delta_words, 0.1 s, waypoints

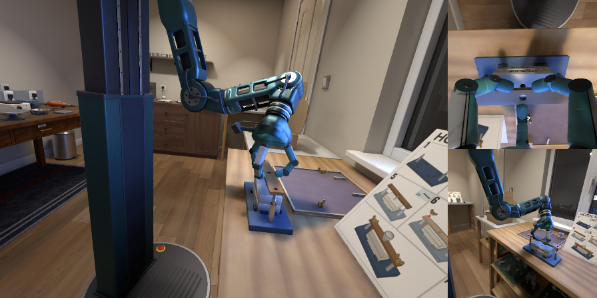R 130 219 520, -2 100 1, 55 0 83, 36, tips 0 -24 136, 22 13 136, -26 15 136. Base. Camera 309, 3 29 96, 100 -9 0

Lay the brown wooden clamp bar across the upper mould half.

R right 1 down 7 away 1 tipaway 0 close 15t500504498i496502499m510494496 B500500500
